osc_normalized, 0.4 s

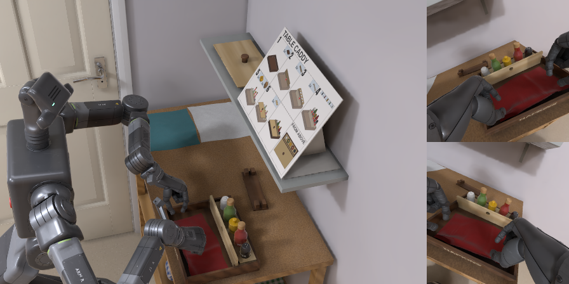R 412 -224 96, 0 31 -95, 100 1 0, 8, tips 15 30 124, 15 63 125, 7 44 74, -10 40 66, -22 39 59. L 409 -66 94, 0 -31 -95, -100 -1 0, 8, tips 15 -30 124, 15 -64 126, 6 -44 74, -10 -41 66, -22 -39 59. Base. Camera 142 -1325 1468, 22 73 -64, 96 -28 2

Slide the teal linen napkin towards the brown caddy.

[0.010, 0.016, 0.041, 0.000, 0.000, 0.000, 0.83, 0.000, 0.000, 0.000, 0.000, 0.000, 0.000, 0.000, 0.000, 0.000, 0.000, 0.000, 0.000, 0.000, 0.000, 0.000, 0.012, 0.019, 0.041, 0.000, 0.000, 0.000, 0.82, 0.000, 0.000, 0.000, 0.000, 0.000, 0.000, 0.000, 0.000, 0.000, 0.000, 0.000, 0.000, 0.000, 0.000, 0.000, 0.000, 0.000, 0.000]
